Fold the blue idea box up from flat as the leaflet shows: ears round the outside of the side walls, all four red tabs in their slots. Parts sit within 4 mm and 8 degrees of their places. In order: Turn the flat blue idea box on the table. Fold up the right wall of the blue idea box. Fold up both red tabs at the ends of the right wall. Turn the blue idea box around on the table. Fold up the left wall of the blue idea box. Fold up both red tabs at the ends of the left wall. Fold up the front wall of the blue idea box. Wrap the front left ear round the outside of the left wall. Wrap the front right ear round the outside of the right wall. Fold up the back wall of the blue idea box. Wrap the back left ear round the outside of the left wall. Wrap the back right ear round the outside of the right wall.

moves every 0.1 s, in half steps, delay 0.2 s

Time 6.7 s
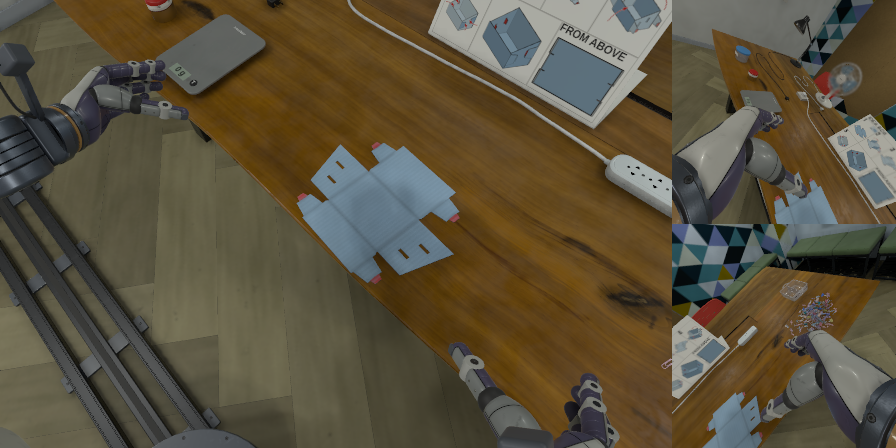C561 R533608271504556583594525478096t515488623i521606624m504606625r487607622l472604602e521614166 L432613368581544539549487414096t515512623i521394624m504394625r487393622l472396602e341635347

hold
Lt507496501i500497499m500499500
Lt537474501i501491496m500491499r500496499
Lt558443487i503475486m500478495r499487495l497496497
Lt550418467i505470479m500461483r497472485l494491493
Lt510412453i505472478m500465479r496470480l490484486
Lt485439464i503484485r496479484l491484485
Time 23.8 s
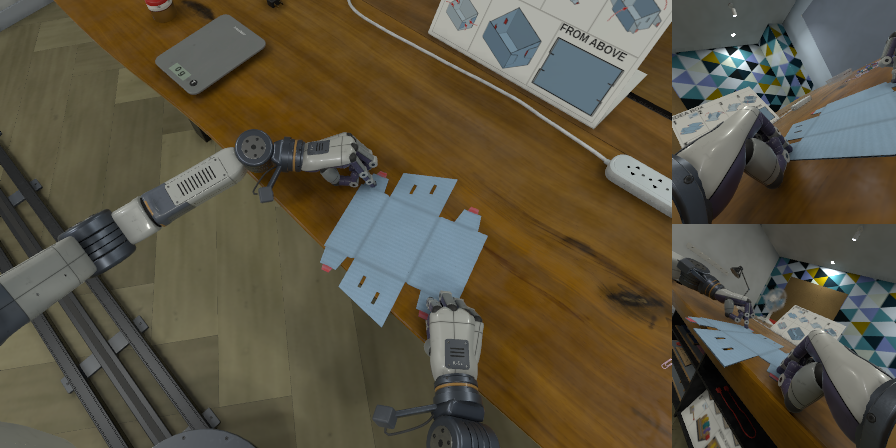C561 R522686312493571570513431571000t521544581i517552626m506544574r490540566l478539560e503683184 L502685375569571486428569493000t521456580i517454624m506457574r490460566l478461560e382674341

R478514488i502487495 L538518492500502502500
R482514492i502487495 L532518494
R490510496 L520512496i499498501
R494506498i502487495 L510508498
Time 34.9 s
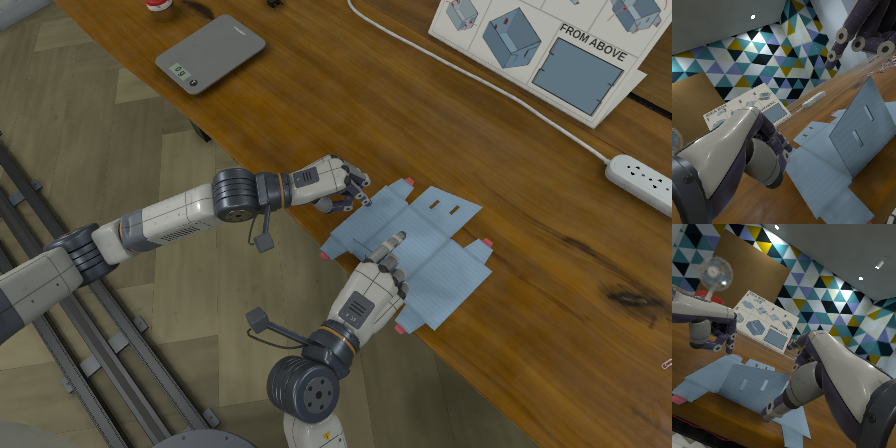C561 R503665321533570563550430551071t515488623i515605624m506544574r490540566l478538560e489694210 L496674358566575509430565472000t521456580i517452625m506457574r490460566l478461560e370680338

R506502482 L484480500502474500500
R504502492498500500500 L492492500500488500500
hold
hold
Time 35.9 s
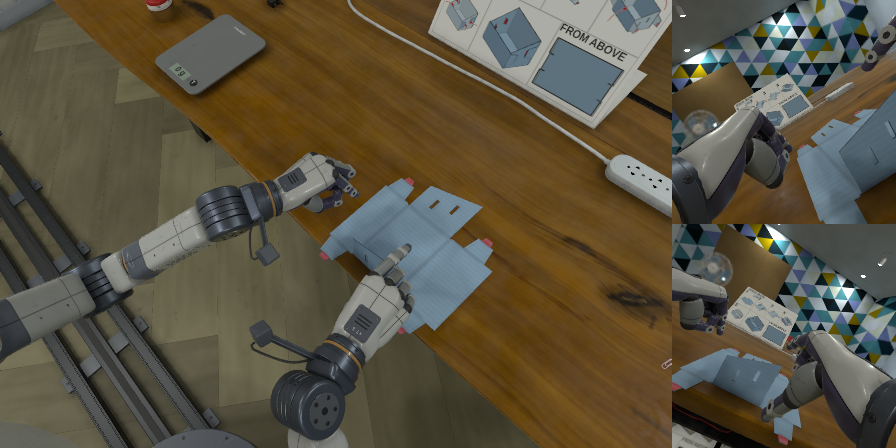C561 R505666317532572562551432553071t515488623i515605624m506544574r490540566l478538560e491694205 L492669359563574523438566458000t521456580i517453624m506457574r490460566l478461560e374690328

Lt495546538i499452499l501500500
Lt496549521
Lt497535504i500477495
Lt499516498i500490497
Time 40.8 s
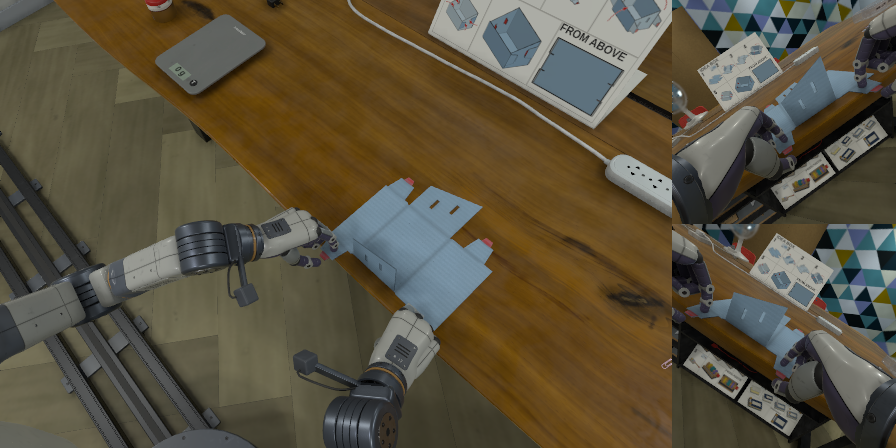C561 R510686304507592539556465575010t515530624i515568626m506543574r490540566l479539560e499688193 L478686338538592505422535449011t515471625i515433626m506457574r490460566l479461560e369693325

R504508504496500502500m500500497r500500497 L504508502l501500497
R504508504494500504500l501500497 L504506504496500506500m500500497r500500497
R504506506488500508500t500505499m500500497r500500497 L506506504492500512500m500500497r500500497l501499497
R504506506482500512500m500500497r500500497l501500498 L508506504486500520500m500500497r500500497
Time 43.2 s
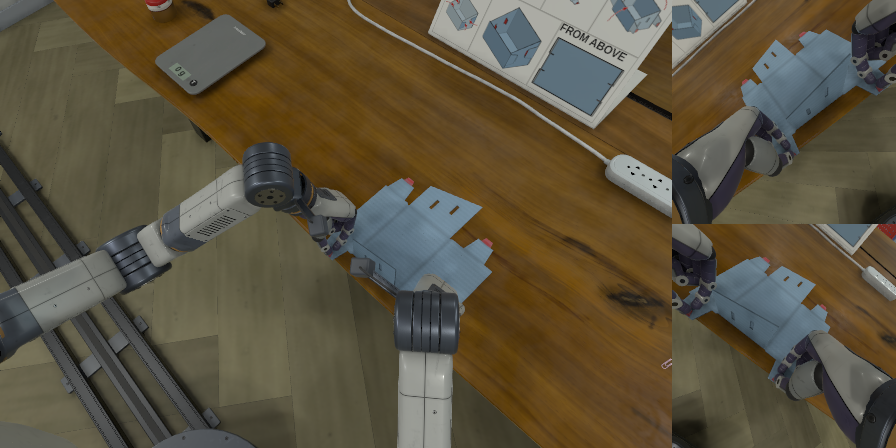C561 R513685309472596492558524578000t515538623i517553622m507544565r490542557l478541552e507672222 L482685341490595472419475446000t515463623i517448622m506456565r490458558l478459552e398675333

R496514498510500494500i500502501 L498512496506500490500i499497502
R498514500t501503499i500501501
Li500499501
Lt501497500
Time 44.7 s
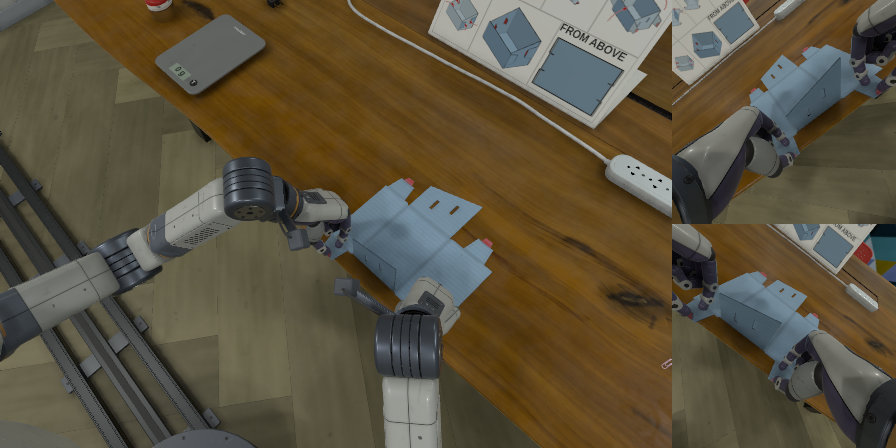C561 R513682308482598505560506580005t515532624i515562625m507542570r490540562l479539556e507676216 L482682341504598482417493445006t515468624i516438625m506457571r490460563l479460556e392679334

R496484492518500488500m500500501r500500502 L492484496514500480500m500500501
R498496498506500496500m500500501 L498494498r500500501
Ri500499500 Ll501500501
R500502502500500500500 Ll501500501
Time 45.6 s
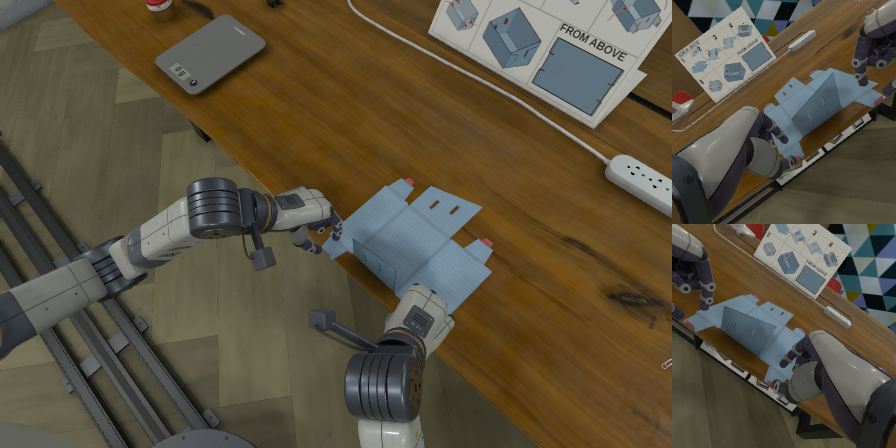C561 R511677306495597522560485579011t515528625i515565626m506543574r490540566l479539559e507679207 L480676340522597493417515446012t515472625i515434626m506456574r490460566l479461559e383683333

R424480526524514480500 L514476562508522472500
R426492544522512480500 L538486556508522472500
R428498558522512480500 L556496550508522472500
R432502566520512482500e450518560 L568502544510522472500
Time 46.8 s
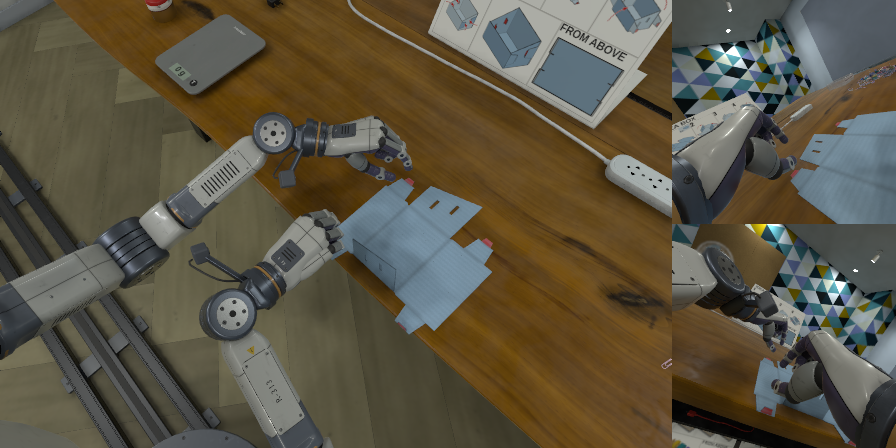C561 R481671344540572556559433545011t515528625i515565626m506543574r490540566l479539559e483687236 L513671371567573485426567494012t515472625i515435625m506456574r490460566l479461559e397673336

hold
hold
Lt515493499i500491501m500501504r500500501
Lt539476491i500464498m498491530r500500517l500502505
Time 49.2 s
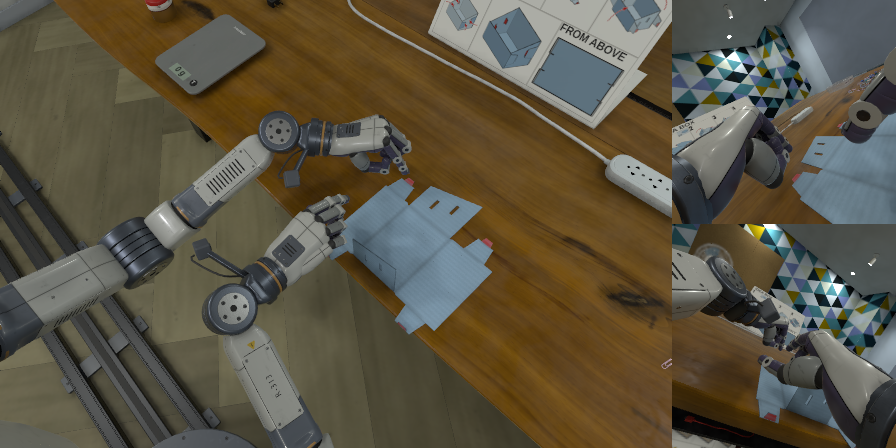C561 R481671345540572557558432545021t562557611i517615619m503573622r489547601l480541579e482686237 L514671371568572485427568495000t521456580i517453624m506456574r490460566l477461560e399672335

Rt489515488i503504496m502511492r500527487l494534489
Rt496500501i499493507m501493506r500502498l499509493
Rt499486510i492462525m499453520r501477514l501495504 Li499498501
Rt491473514i491429526m500412499r504428509l506465512
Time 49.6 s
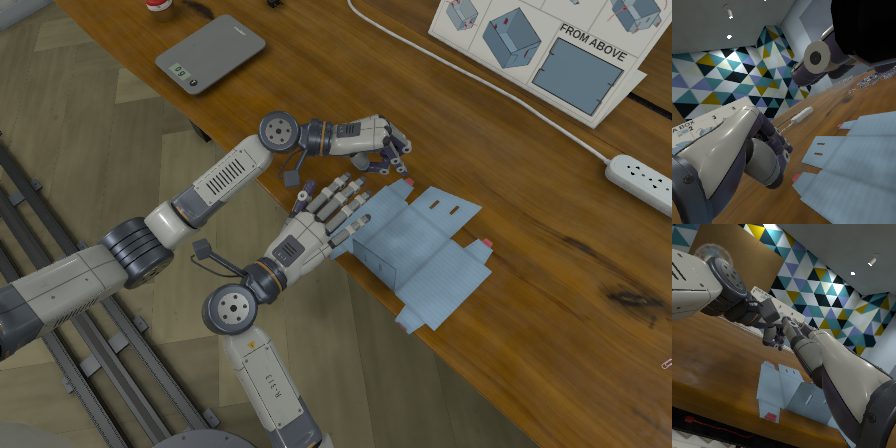C561 R481671345540572557558432545026t558602574i526640601m504647608r483639604l459614593e482686237 L514671371568572485427568495000t521456580i518454624m506456574r490460566l477461560e399672335

Rt479461509i495424515m502412466r506408474l515430494
Rt468456496i499445501m503446452r505432453l516434466
Rt476470494i502472495r503474458l506462460
Rt485481497i500491498l505491475
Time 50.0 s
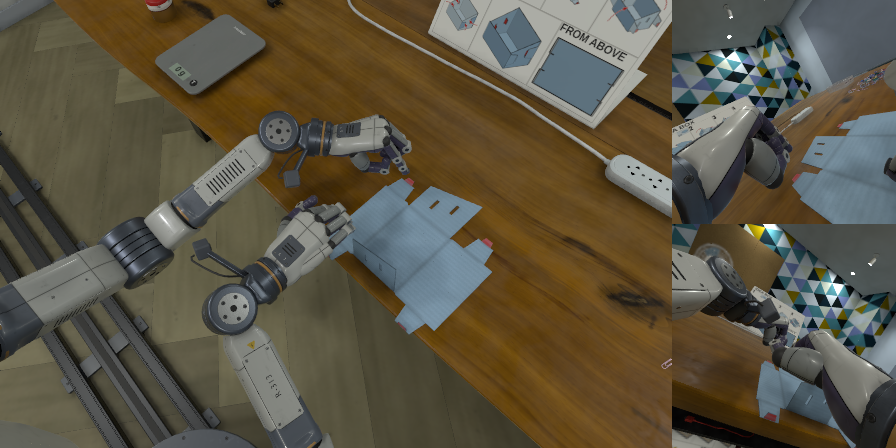C561 R481671345540572557558432545000t542571588i517565628m505551597r488551599l473559598e482686237 L514671371568572485427568495000t521456580i517452624m506456574r490460566l477461560e399672335

Rt495494499i500497499m500499494r501499493l504500493
R502506500t499499497i500499500r500500495l501500495 L500506500
R500534500t498498497l501501496 L498534500
R500564500i500499500 L498564500
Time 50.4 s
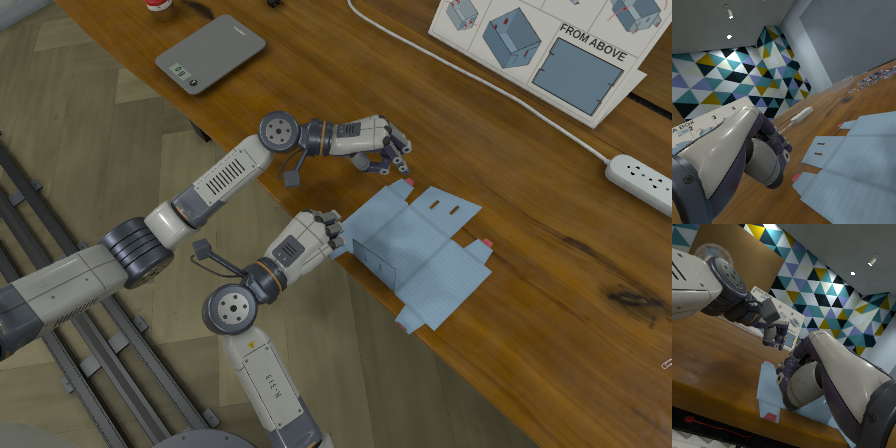C561 R481671345540572557558432545000t523546583i517549625m506544576r490540568l478538563e482686237 L514671371568572485427568495000t521456580i517452624m506456574r490460566l477461560e399672335

R500566500e494518480 L500568500
R500556500e498512484 L500554500
R498540500 L500540500
R500530500 L500532502
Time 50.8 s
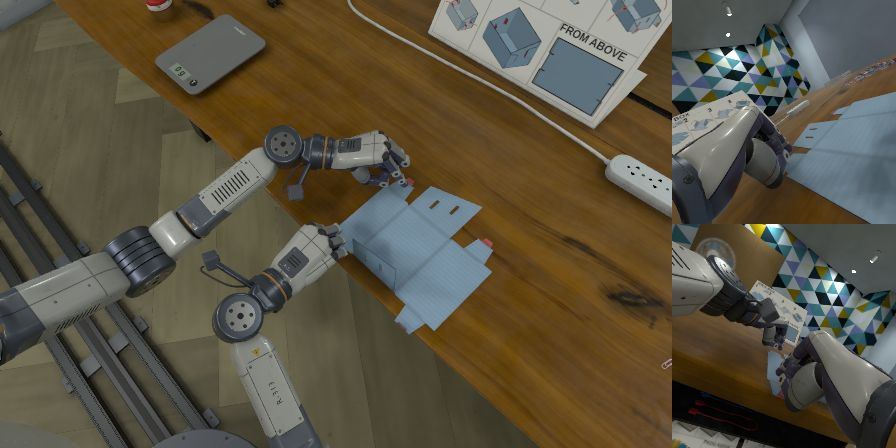C561 R481682345541572557558432545000t521544580i517548625m506543574r490540566l478539560e481690233 L514682371568572485427568495000t521456580i517452624m506456574r490460566l477461560e399676332

R514518504 L504518514
R528516508 L510518528
R532516502i501497499 L504518530
R526514490498496502500i501495498 L492516522500498502500
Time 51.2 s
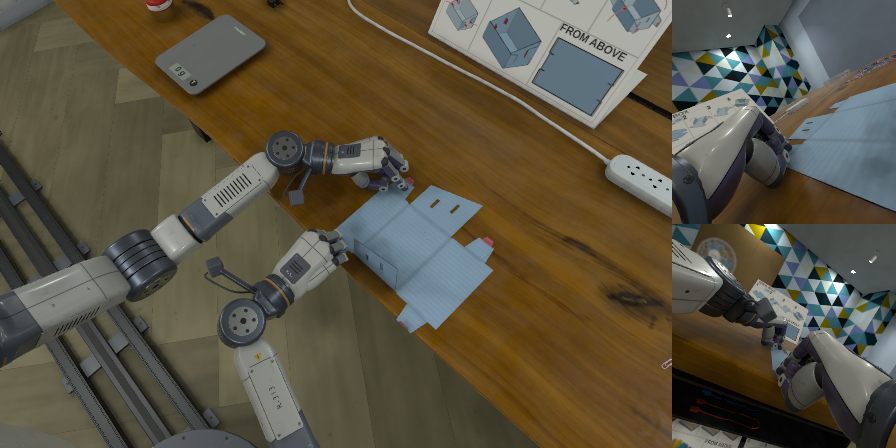C561 R482686345541571558557431544000t521544580i517551625m506543574r490540566l478539560e480691232 L514686373569571485427569495000t521456580i517450625m506456574r490460566l477461560e401676331

R522514476496492502500i501495498 L478516514500494502500
R526514468496488500500i501491497 L470514508500490502500i501505499
R528512458498482500500e550494438 L462512500500488502500
R534512450498480502500e560488426 L454512492500486502500
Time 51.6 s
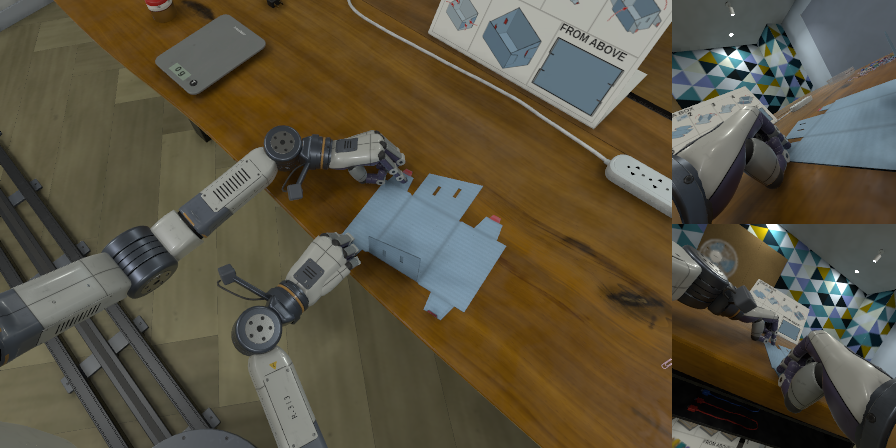C561 R487687341537571560555431548000t521544580i517555626m506543574r490540566l478539560e486691225 L511686376569571488428569492000t521456580i516445627m506456574r490460566l477461560e399677332

R544512444496478502500i501488496 L450512478500484502500i501509497
R552512440496474500500i501488496 L446512464498484504500i501510497
R566512438498474500500i502488496 L446514450498484504500i502512496
R578514438498476502500i501491497e566448398 L450514436498486502500i502512496
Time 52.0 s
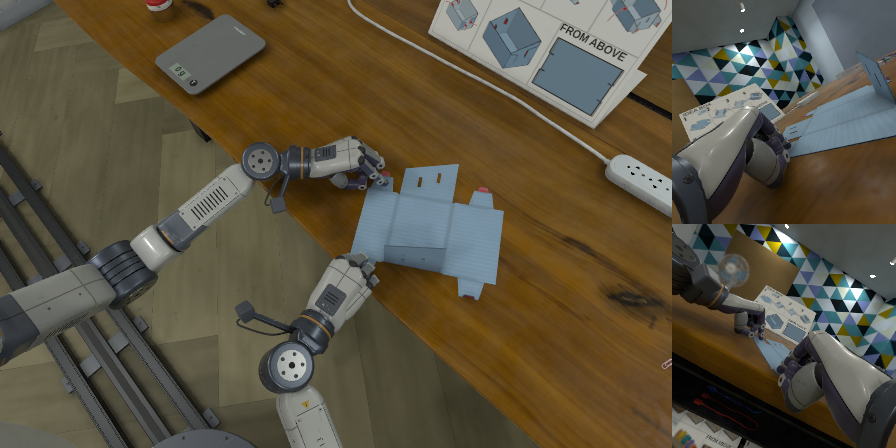C561 R493686332528571565547431555000t521544580i516553626m506543574r490540566l478539560e495689213 L502686374570571495429569485000t521456580i516446626m506456574r490460566l477461560e388684330

R592516446496476502500i502489496e564434406 L458514422498488502500
R604516458496476500500e554430420 L468514410498488502500i502511496
R612516474496478500500i502489496e546432446 L484514402500490502500i502512496
R618518488496480502500e542434472 L500514398498492502500i502512496
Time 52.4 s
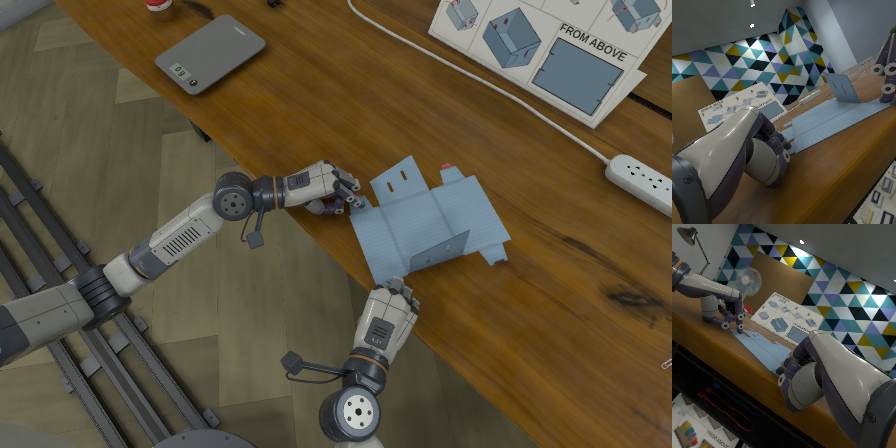C561 R507686320516571569536431563000t521544580i517549625m506543574r490540566l478539560e509678193 L492686361570571502431569477000t521456580i516448626m506456574r490460566l477461560e373693323

R618520506496480502500e538436500 L518514400i502512496e514536422
R612520522498482502500e534438528 L532516406498498504500i502513495e512518452
R600520538498484500500 L544516414i502512495e516508476
R590520550496484500500 L554516422e526504486
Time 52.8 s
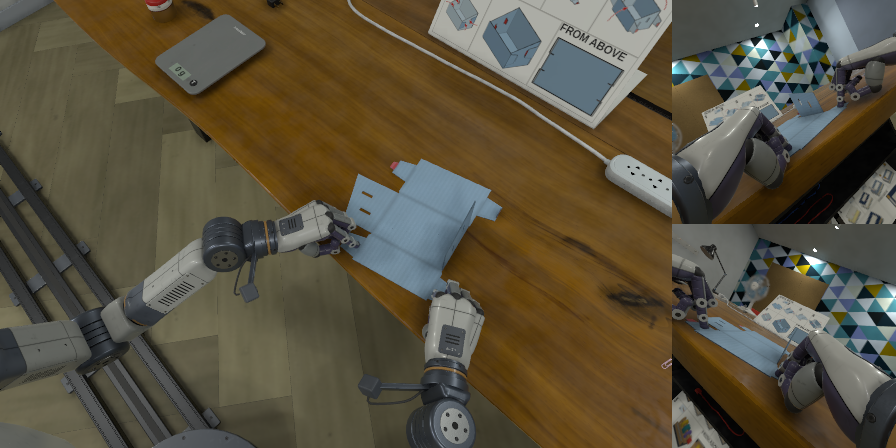C561 R529686318504571570526431568000t521544580i518544623m506543574r490540566l478539560e518664186 L492686340570571506433569474000t521456580i517452625m506456574r490460566l477461560e372703307

R574522556496484500500 L560518436498504504500e532496496
R560522558498486500500t500501500 L560520448i502509496e534492508
R544522556498488500500i500496498 L558520460498504502500e534490512
R532522554496488498500 L556520468i501508497e534488512
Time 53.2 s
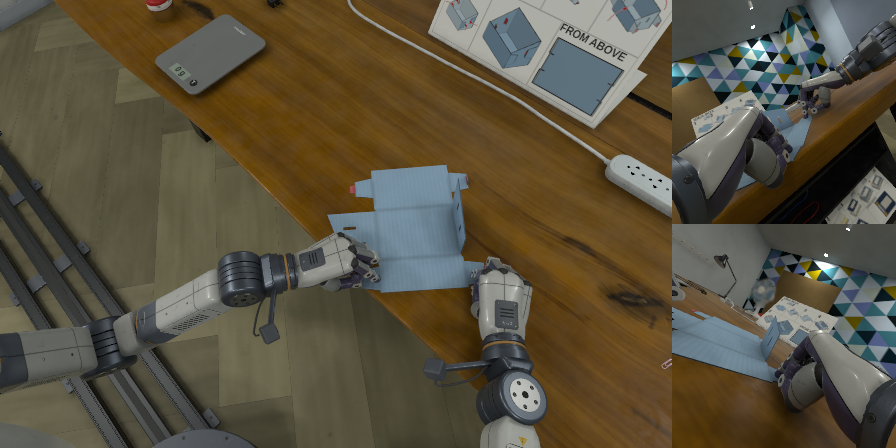C561 R544685328495571570517431571000t521543580i518543623m506543574r490540566l478539560e523653199 L501685325570571506432569474000t521456580i518455624m506456574r490460566l477461560e377703303

R520522550496490498500 L548520476498504504500i500508496e530486514
R510522542498492500500i500499500 L540520480i500506497e526490506
R502522536498494500500i499500500 L534522482i501505498e522496494
R494522528498494498500 L526522480i500503499
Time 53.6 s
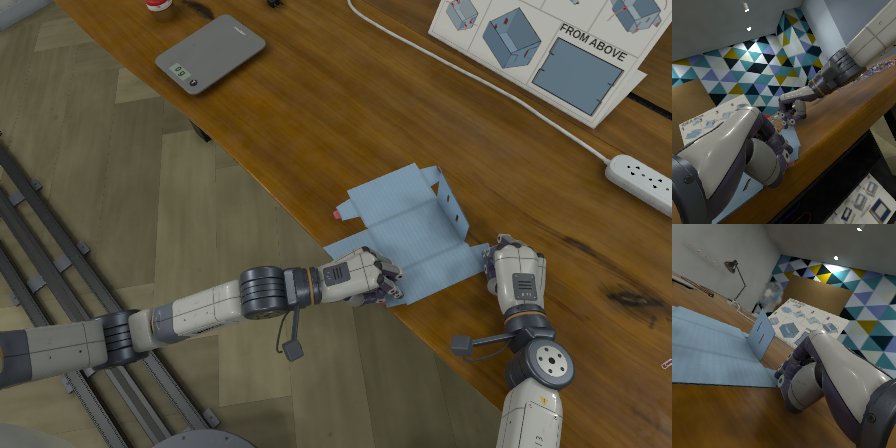C561 R549685337489571569511432572000t521543581i518541622m506543574r490540566l478539560e521649214 L511685319570571505432569476000t521456580i518457623m506456574r490460566l477461560e384701306

R482522516498494498500i499501501 L512522476i500503499
R472522506i499501500 L502520472498502502500
R476516502500498500500i499501500 L500514480i501504498
R486510502i499501500 L502508490i501506498
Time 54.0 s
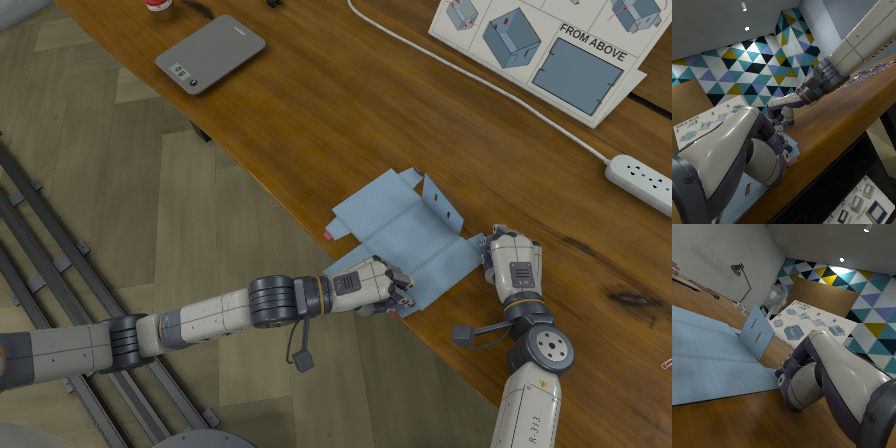C561 R547686341487572569507432573000t521544580i517546624m506543574r490540566l478539560e520649220 L514686314570571504432569476000t521456580i517452625m506456574r490460566l477461560e387701303

R494508504i499501500 Li501505498
L502508498
Ri498502501
hold
Ri499501500
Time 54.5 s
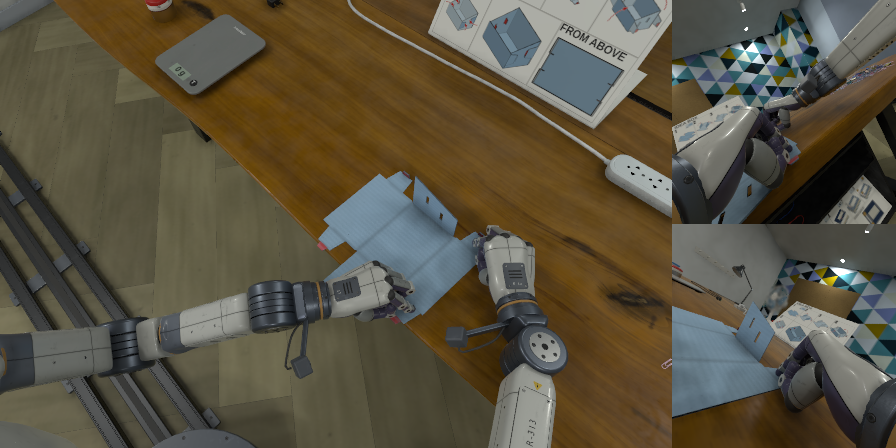C561 R545686340487571569507432573000t521544580i517547624m506543574r490540566l478539560e520649219 L514685313570571504431569476000t521456580i517453624m506456574r490460566l477461560e388701303

R498512504 L500512498i500503499
R498514504i499499499 L500516498
R494514504i500497499 L502516496
R492514504i499497499 L502514494
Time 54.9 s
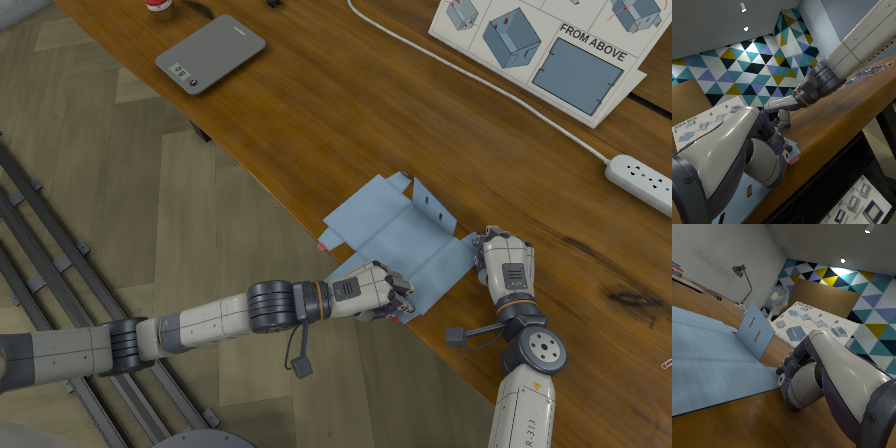C561 R545686340487571569507431573000t521544580i517549625m506543574r490540566l478539560e520649219 L514685313570571504431569476000t521456580i517453624m506456574r490460566l477461560e387701302

R492510504i499497499 L502510494
R494506504 L502508496
L504506496i501506498
Ri500496499
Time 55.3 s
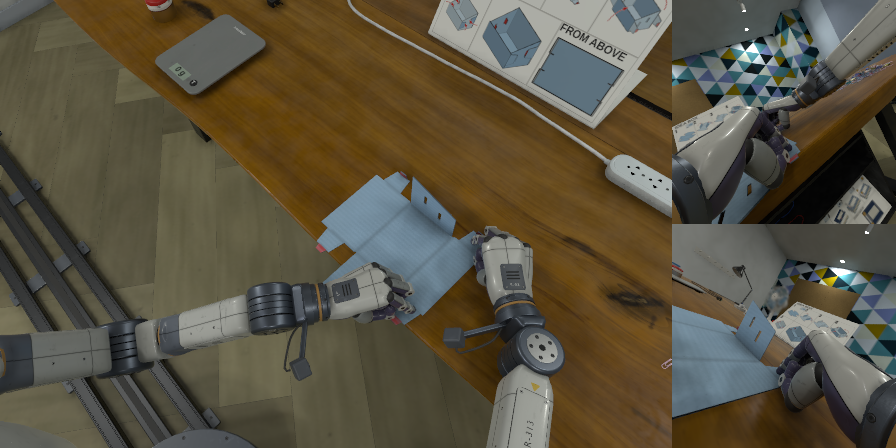C561 R544686340487571569507431572000t521544580i517551625m506543574r490540566l478539560e520649218 L513686312570571504431569476000t521456580i517451625m506456574r490460566l477461560e387701302

L502508498
Ri500496499
R498504502i500495498 L500504498
R498490502e506482500 L498480498e504492522
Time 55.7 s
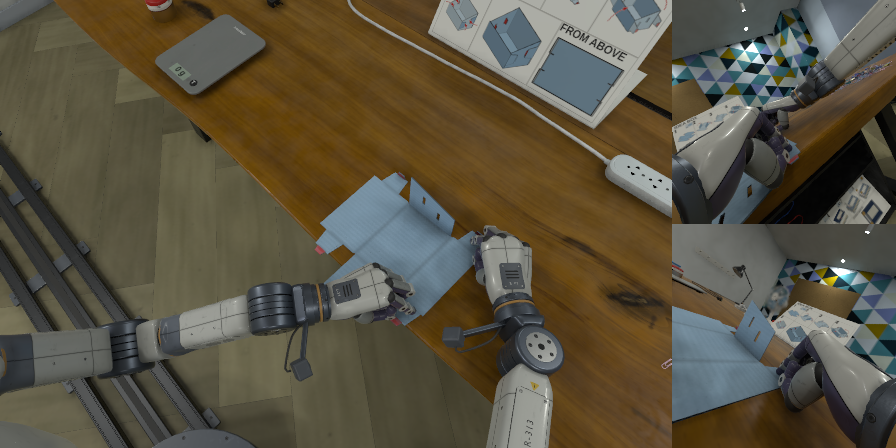C561 R544686341487571569507432573000t521544580i517550625m506543574r490540566l478539560e520649218 L513685312570571504431569476000t521456580i517452625m506456574r490460566l477461560e387701302

R494476500i500495498e510474494 L492454500500496500500e502484540
R482472488498502500500e514478472 L466450506502484492500i500501499e480496522
R466480476498504500500i500501500 L436468508504474486500i500499501e452518488
R456488466498506500500i500502501 L420484510504470484500e436530466
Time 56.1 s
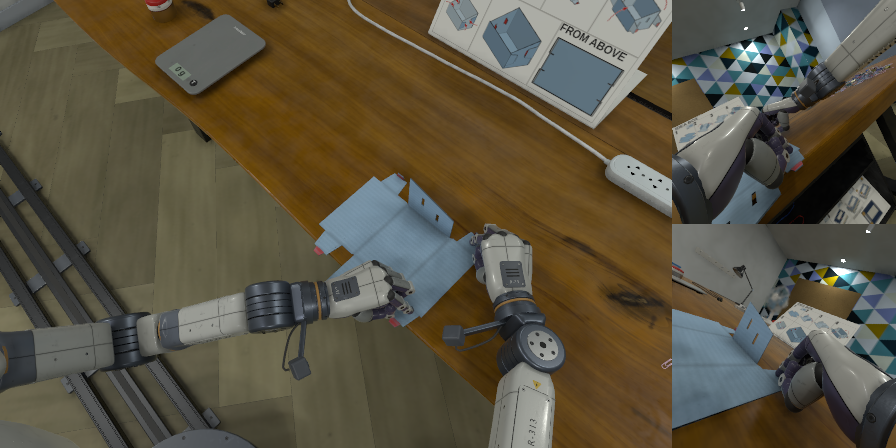C561 R544684341486572568507432573000t521544580i518545623m506543574r490540566l478539560e522646217 L513681312570572504431568475000t521456580i518456623m506456574r490460566l477461560e388700306

R452496464496508500500 L418490514504466484500i500498501e432528456
R452500464496508500500 L418494514504466484500i499497501e432524452
R456500468498506500500i500501500 L424494512504468484500e440518456
R472500480 L450496508502480490500e462510472
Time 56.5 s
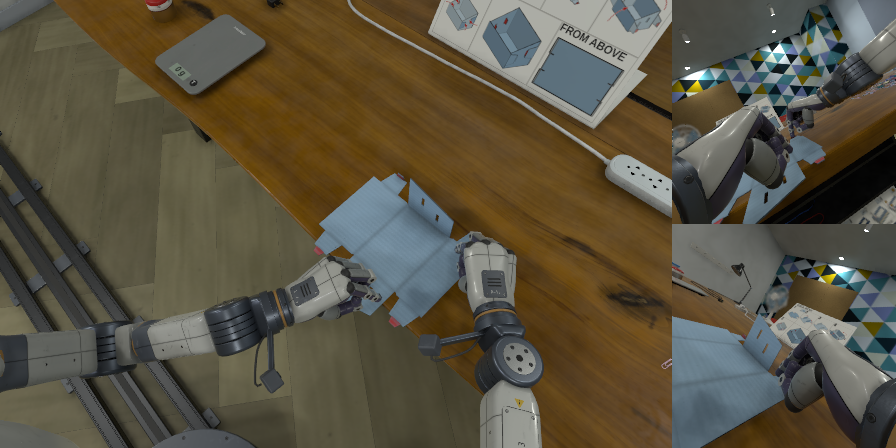C561 R535681334489573567510433574000t521544580i518547624m506543574r490540566l478539560e524645206 L498676315574564521445576464000t521456580i518454624m506456574r490460566l477461560e376704301

R490502492 L482498504502492496500e486504488
R500502500498500500500 L498502502e498502496
Ri499502501 Le500500498
hold
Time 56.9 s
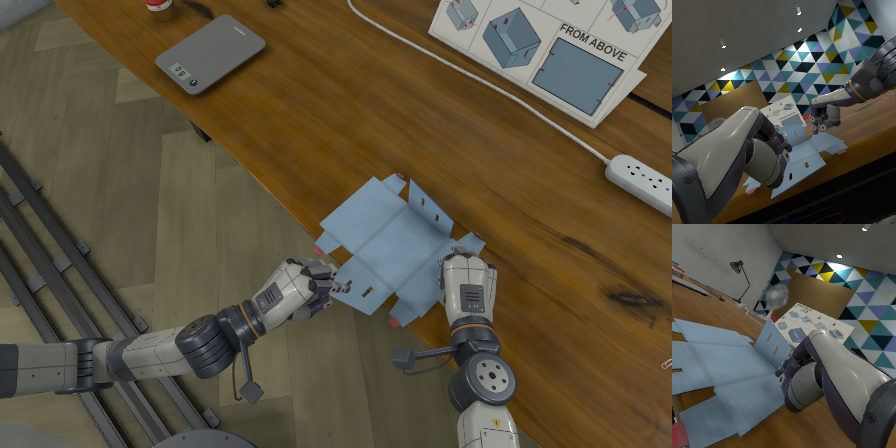C561 R529681330492574567512434574000t521544580i518546624m506543574r490540566l478539560e525645200 L487674318575557533457580458000t521456580i517452624m506456574r490460566l477461560e367707296

hold
Lt500500508i499491503
Lt498508529i498472504
Lt496532543i498455502l501500500
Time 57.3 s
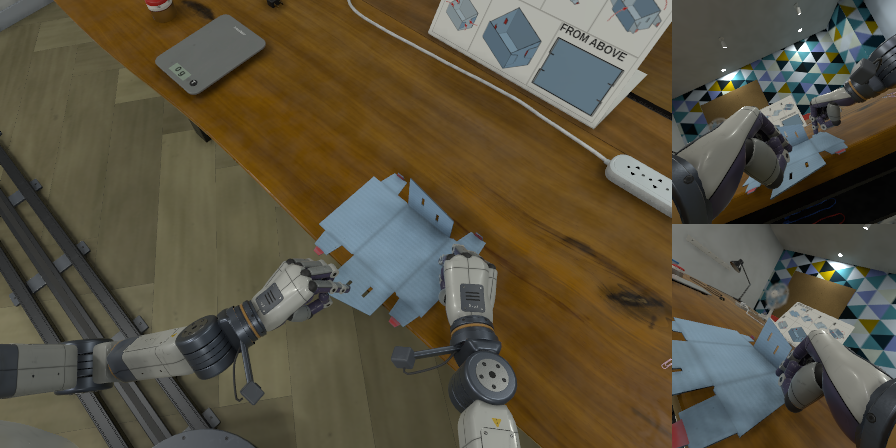C561 R529681330492574566512435575000t521544580i517548624m506543574r490540566l478539560e525644200 L487675317575557533457580458000t521456580i517452624m506456574r490460566l477461560e367707295

Lt494551533i499454497
Lt496545514i500469495
Lt498528500
hold
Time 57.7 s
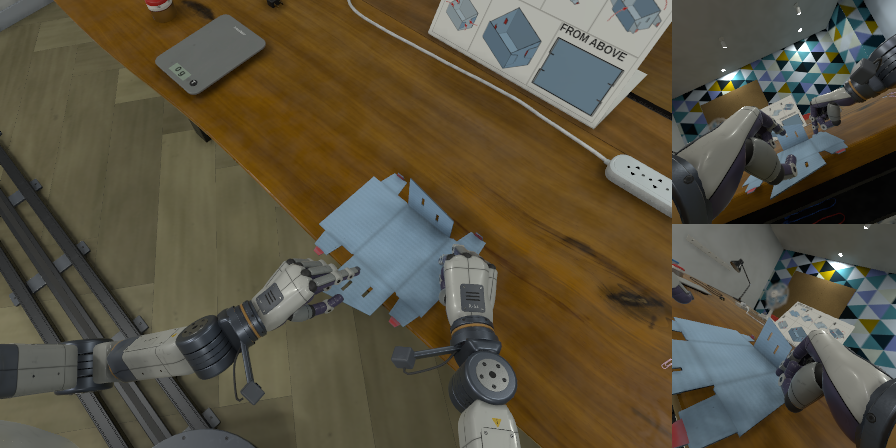C561 R529681330492574566512435575000t521544580i517548625m506543574r490540566l478539560e525644200 L487675317575557533457580458049t516494625i515403626m506456574r490460566l478461560e367707295

Lt500505499
Ll501499500
hold
R498508498 L502508502e498498508
R496524498 L508522506e494496520
R496534498 L514526512e498494522
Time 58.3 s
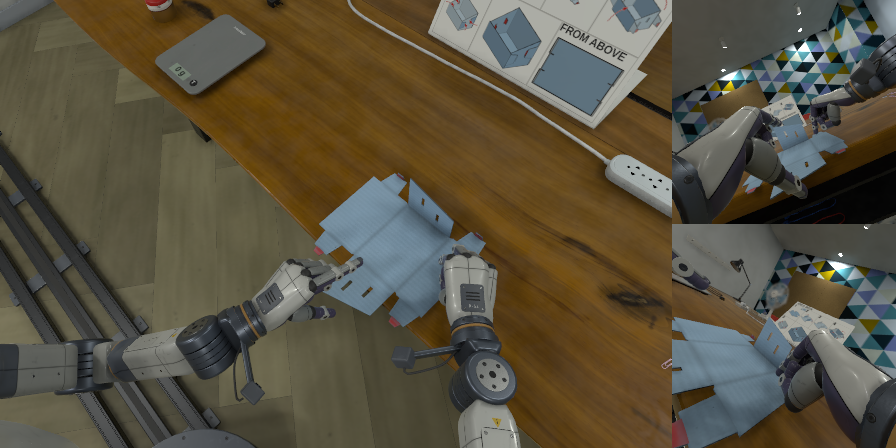C561 R529681330492574566512435575000t521544580i517548625m506543574r490540566l478539560e525644200 L487675317575557533457580458071t515512623i515396624m506456574r490460566l479461560e367707295

R498534498 L518520518e506494518
R500526500 L520506522e514494514
L520496522e520494516
L518482518e522494520
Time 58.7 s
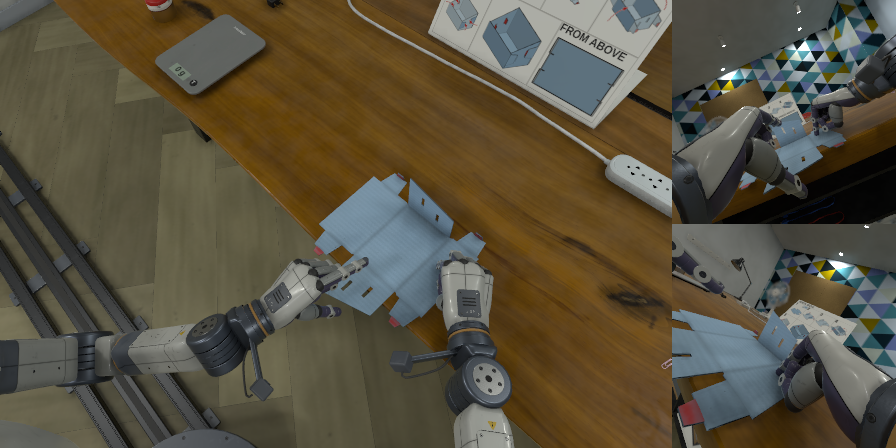C561 R529686330492574567512434574000t521544580i517549625m506543574r490540566l478539560e524649200 L490679320575557533457580458071t515512623i515396624m506456574r490460566l479461560e367706299

R500518502498500500500 L510470510e522492522
L510458510e526488528
Ri501496499 L516454516498500502500t500498501e536482534
L526456524498500506500e544476538
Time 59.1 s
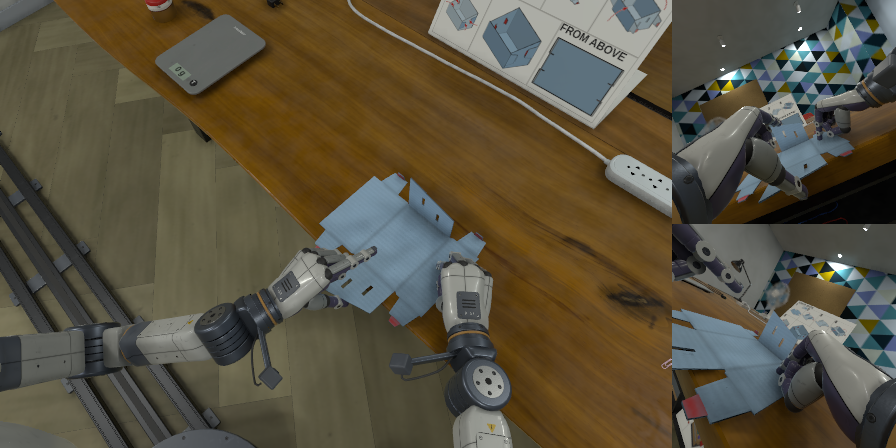C561 R529686329492574567512434574000t521544580i517551625m506543574r490540566l478539560e524650200 L493675323575557533457580458073t515514623i515396624m506456574r490460566l479461560e372704303

Ri501495498 L534462532496500506500e548470546
Ri501494498 L538472538496500506500e542460562
Ri501494498 L542482542496500508500t499498501e538458558
Ri501494498 L544494542498500508500e536464540
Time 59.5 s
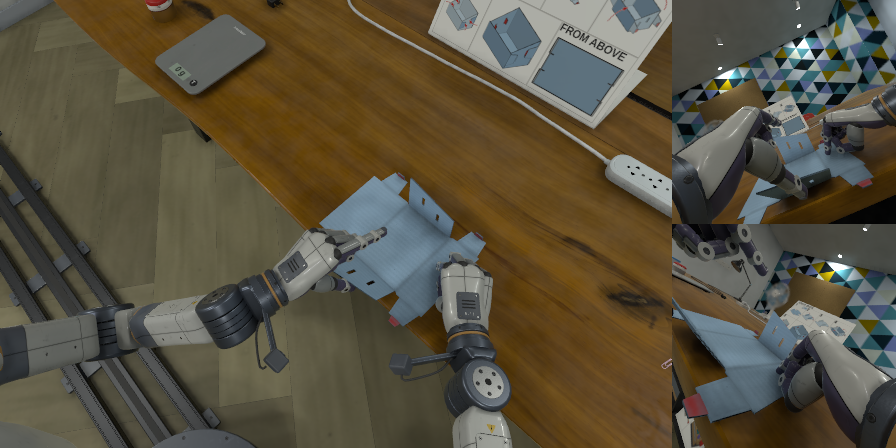C561 R529686329492574567512434574000t521544580i517551625m506543574r490540566l478539560e523650200 L498666327573560532455578457072t515513623i515396624m506456574r490460566l479461560e380699311

R500520502i500495498 L544504540498500506500e532474524
L538516538496500506500e524482514
L534524534e520488508
Ri501494498 L528530526498500504500
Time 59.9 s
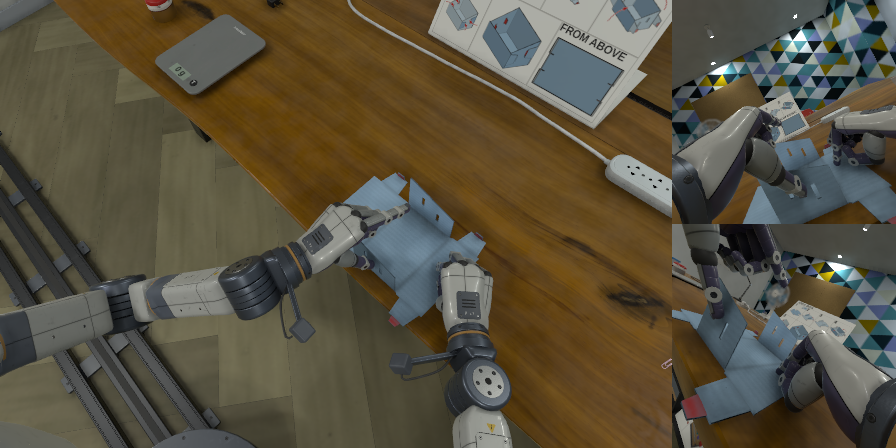C561 R529686329492574567512434574000t521544580i517549625m506543574r490540566l478539560e523650200 L506664335570564531451575456071t515512623i515396624m506456574r490460566l479461560e388692320

R500520500 L522530520
L518530518t500501500
Ri501495498 L514530514
L510524510
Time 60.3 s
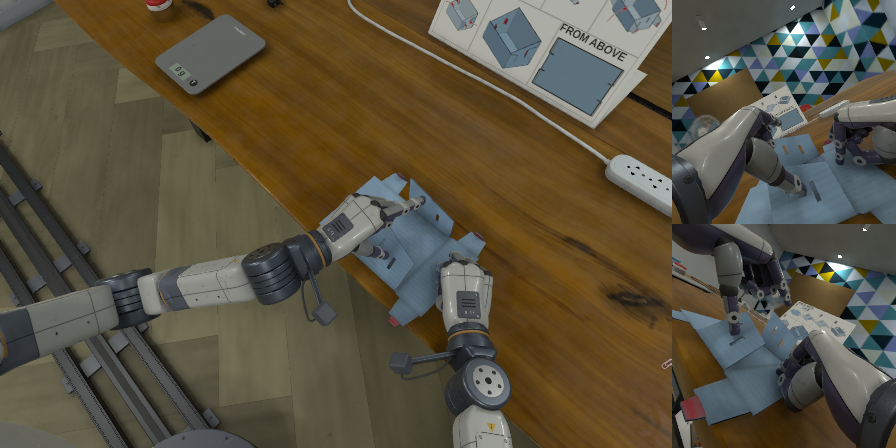C561 R529686330492573567512434574000t521544580i517549625m506543574r490540566l478539560e523650200 L512669340568567530449573454070t515511623i515396624m506456574r490460566l479461560e391690321

L506514506
Ri501494498
hold
hold
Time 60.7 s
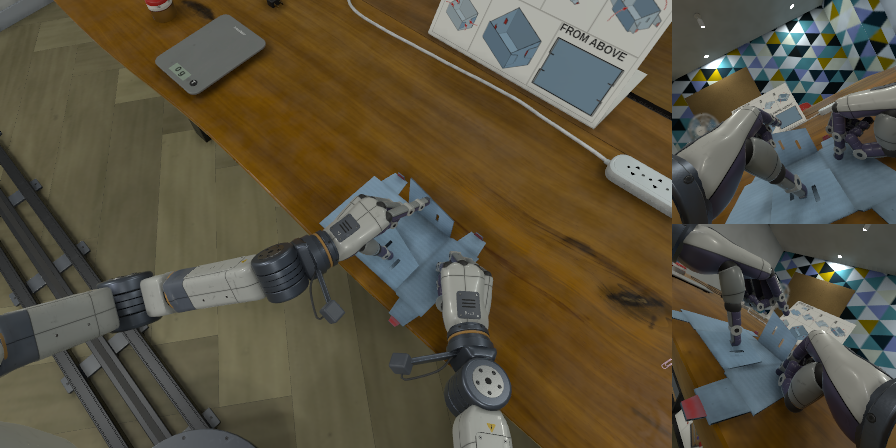C561 R529686329492573567512434574000t521544580i517549625m506543574r490540566l478539560e523651200 L514673342568567530449573454071t515512623i515396624m506456574r490460566l479461560e391691320

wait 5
Lt499500500
Ri501493497
hold
hold
Ri501494498
Lt499500500
L500500500
Ri501493497 L496486496
L490474490
